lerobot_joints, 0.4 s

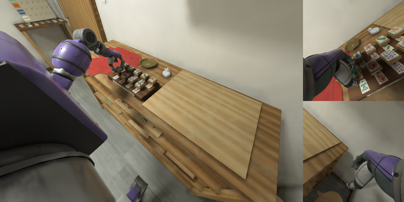R joints 68 54 -6 101 59 -90 5, 551 -371 951, 0 0 -100, 99 17 0, 46, tips 15 16 124, 23 77 125, 6 77 125, -10 40 66. L joints 33 58 31 85 64 -80 -19, 453 575 875, 0 0 -100, -100 -3 0, 37, tips 15 -20 124, 24 -72 125, 7 -72 125, -10 -43 56. Torso joints 356. Base. Head 41 50. Camera 165 50 1230, 49 42 -77, 65 -76 0
{"right_j1.pos": 68.1, "right_j2.pos": 53.8, "right_j3.pos": -6.4, "right_j4.pos": 100.7, "right_j5.pos": 59.1, "right_j6.pos": -89.9, "right_j7.pos": 4.6, "right_grip.pos": 48, "right_thumb_x.pos": 14.7, "right_thumb_y.pos": 15.8, "right_thumb_z.pos": 124.3, "right_index_x.pos": 23.3, "right_index_y.pos": 76.7, "right_index_z.pos": 125.4, "right_middle_x.pos": 6.0, "right_middle_y.pos": 77.3, "right_middle_z.pos": 125.4, "right_ring_x.pos": -9.8, "right_ring_y.pos": 40.1, "right_ring_z.pos": 65.6, "left_j1.pos": 33.3, "left_j2.pos": 57.7, "left_j3.pos": 31.4, "left_j4.pos": 85.3, "left_j5.pos": 63.8, "left_j6.pos": -80.0, "left_j7.pos": -19.2, "left_grip.pos": 38, "left_thumb_x.pos": 15.1, "left_thumb_y.pos": -19.9, "left_thumb_z.pos": 124.3, "left_index_x.pos": 24.2, "left_index_y.pos": -71.5, "left_index_z.pos": 125.3, "left_middle_x.pos": 6.6, "left_middle_y.pos": -71.6, "left_middle_z.pos": 125.1, "left_ring_x.pos": -9.9, "left_ring_y.pos": -42.7, "left_ring_z.pos": 55.9, "t1.pos": 355.6, "forward.pos": 0.0, "left.pos": 0.0, "turn_left.pos": 0.0, "pan.pos": 40.9, "tilt.pos": 50.1}

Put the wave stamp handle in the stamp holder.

{"right_j1.pos": 68.1, "right_j2.pos": 53.8, "right_j3.pos": -6.4, "right_j4.pos": 100.7, "right_j5.pos": 59.1, "right_j6.pos": -89.9, "right_j7.pos": 4.6, "right_grip.pos": 49, "right_thumb_x.pos": 14.9, "right_thumb_y.pos": 15.9, "right_thumb_z.pos": 124.3, "right_index_x.pos": 23.1, "right_index_y.pos": 76.0, "right_index_z.pos": 125.4, "right_middle_x.pos": 5.9, "right_middle_y.pos": 76.5, "right_middle_z.pos": 125.4, "right_ring_x.pos": -9.8, "right_ring_y.pos": 40.1, "right_ring_z.pos": 65.7, "left_j1.pos": 32.8, "left_j2.pos": 56.7, "left_j3.pos": 31.1, "left_j4.pos": 84.9, "left_j5.pos": 63.3, "left_j6.pos": -78.8, "left_j7.pos": -19.9, "left_grip.pos": 23, "left_thumb_x.pos": 17.0, "left_thumb_y.pos": -40.0, "left_thumb_z.pos": 119.4, "left_index_x.pos": 22.8, "left_index_y.pos": -60.4, "left_index_z.pos": 122.6, "left_middle_x.pos": 5.8, "left_middle_y.pos": -62.5, "left_middle_z.pos": 122.2, "left_ring_x.pos": -9.9, "left_ring_y.pos": -42.4, "left_ring_z.pos": 56.1, "t1.pos": 355.6, "forward.pos": 0.0, "left.pos": 0.0, "turn_left.pos": 0.0, "pan.pos": 40.8, "tilt.pos": 50.1}
